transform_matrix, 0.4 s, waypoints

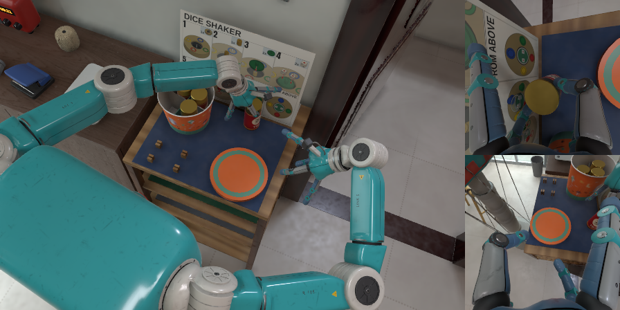R 443 -277 209, -19 68 -70, 82 -28 -50, 59, tips 0 -36 123, 96 0 108, 0 36 123, -96 0 109. L 622 -69 117, 32 -27 -91, -64 -76 0, 47, tips 0 31 122, 95 0 110, 0 -30 122, -92 0 113. Camera -47 -351 1150, 41 21 -88, 51 -86 3
right matrix: 0.537 0.820 -0.195 0.443 0.675 -0.280 0.682 -0.277 0.505 -0.498 -0.705 0.209; gripper: 0.059; thumb: 0.000 -0.036 0.123; index: 0.096 0.000 0.108; middle: 0.000 0.036 0.123; ring: -0.096 0.000 0.109
left matrix: 0.694 -0.644 0.321 0.622 -0.586 -0.765 -0.267 -0.069 0.418 -0.003 -0.908 0.117; gripper: 0.047; thumb: 0.000 0.031 0.122; index: 0.095 0.000 0.110; middle: 0.000 -0.030 0.122; ring: -0.092 0.000 0.113

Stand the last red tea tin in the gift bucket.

right matrix: 0.538 0.820 -0.195 0.443 0.675 -0.280 0.682 -0.277 0.505 -0.498 -0.705 0.209; index: 0.096 0.000 0.109; ring: -0.095 0.000 0.109
left matrix: 0.690 -0.648 0.322 0.621 -0.588 -0.762 -0.271 -0.069 0.421 -0.003 -0.907 0.138; gripper: 0.030; thumb: 0.000 0.000 0.107; index: 0.088 0.000 0.115; middle: 0.000 0.011 0.096; ring: -0.088 0.000 0.115
